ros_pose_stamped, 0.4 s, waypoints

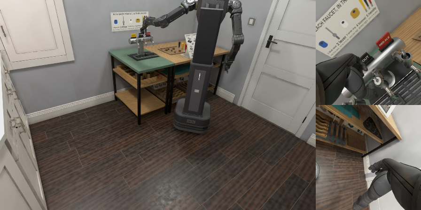R 162 -301 722, -7 -18 -98, 99 13 -10, 81, tips 13 -10 103, 18 89 104, 3 90 105, -11 90 102, -24 88 86. L 200 713 1023, 4 -4 -100, -71 -71 0, 19, tips 14 -17 91, 14 -61 91, 5 -37 62, -9 -34 55, -18 -33 50. Base. Camera -1979 40 1515, 82 17 -55, 24 -97 5
right_pose: {position: {x: 0.1625, y: -0.3006, z: 0.7221}, orientation: {x: 0.653, y: 0.751, z: -0.093, w: 0.034}}
right_gripper: {position: 0.0806}
right_thumb: {thumb_x: 0.0127, thumb_y: -0.0104, thumb_z: 0.1033}
right_index: {index_x: 0.0177, index_y: 0.0890, index_z: 0.1042}
right_middle: {middle_x: 0.0034, middle_y: 0.0897, middle_z: 0.1053}
right_ring: {ring_x: -0.0105, ring_y: 0.0900, ring_z: 0.1022}
right_little: {little_x: -0.0236, little_y: 0.0879, little_z: 0.0857}
left_pose: {position: {x: 0.2000, y: 0.7127, z: 1.0226}, orientation: {x: 0.923, y: -0.383, z: 0.028, w: 0.012}}
left_gripper: {position: 0.0191}
left_thumb: {thumb_x: 0.0140, thumb_y: -0.0172, thumb_z: 0.0906}
left_index: {index_x: 0.0137, index_y: -0.0610, index_z: 0.0914}
left_middle: {middle_x: 0.0052, middle_y: -0.0368, middle_z: 0.0620}
left_ring: {ring_x: -0.0085, ring_y: -0.0340, ring_z: 0.0551}
left_little: {little_x: -0.0181, little_y: -0.0327, little_z: 0.0497}
base: {forward: 0.0000, left: 0.0000, turn_left: 0.000}

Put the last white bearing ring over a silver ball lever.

right_pose: {position: {x: 0.1625, y: -0.3004, z: 0.7222}, orientation: {x: 0.653, y: 0.751, z: -0.093, w: 0.033}}
right_thumb: {thumb_x: 0.0125, thumb_y: -0.0103, thumb_z: 0.1033}
right_index: {index_x: 0.0178, index_y: 0.0890, index_z: 0.1043}
right_middle: {middle_x: 0.0033, middle_y: 0.0896, middle_z: 0.1053}
right_ring: {ring_x: -0.0106, ring_y: 0.0899, ring_z: 0.1022}
right_little: {little_x: -0.0237, little_y: 0.0878, little_z: 0.0858}
left_pose: {position: {x: 0.2003, y: 0.7135, z: 1.0321}, orientation: {x: 0.923, y: -0.383, z: 0.028, w: 0.013}}
left_gripper: {position: 0.0192}
left_thumb: {thumb_x: 0.0138, thumb_y: -0.0172, thumb_z: 0.0908}
left_index: {index_x: 0.0135, index_y: -0.0609, index_z: 0.0914}
left_middle: {middle_x: 0.0052, middle_y: -0.0368, middle_z: 0.0621}
left_ring: {ring_x: -0.0086, ring_y: -0.0339, ring_z: 0.0551}
left_little: {little_x: -0.0173, little_y: -0.0328, little_z: 0.0495}
base: {forward: 0.0001, left: -0.0002, turn_left: 0.000}
